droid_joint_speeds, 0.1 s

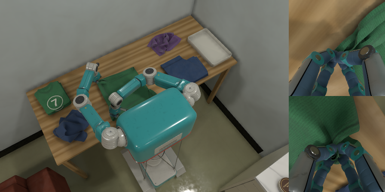R joints 82 -4 -71 88 71 -87 14, 283 165 846, 0 16 -99, 0 99 16, 2, tips 0 -7 123, 7 0 124, 0 8 124, -11 0 122. L joints 78 28 -68 55 -105 79 -48, 623 150 826, 15 -2 -99, 1 -100 2, 0, tips 0 5 115, 1 0 121, 0 -6 125, -10 0 124. Torso joints 387. Base. Camera -385 321 2351, 40 -24 -88, -52 -86 0

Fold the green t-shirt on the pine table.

[-0.11, 0.01, -0.09, -0.01, -0.11, 0.15, -0.03, 1.00, 0.000, 0.000, 0.000, 0.000, 0.000, 0.000, 0.000, 0.000, 0.000, 0.000, 0.000, 0.000, -0.03, -0.01, -0.03, -0.03, -0.03, -0.02, -0.02, 1.00, 0.000, 0.000, 0.000, 0.000, 0.000, 0.000, 0.000, 0.000, 0.000, 0.000, 0.000, 0.000, 0.000, 0.000, 0.000, 0.00]
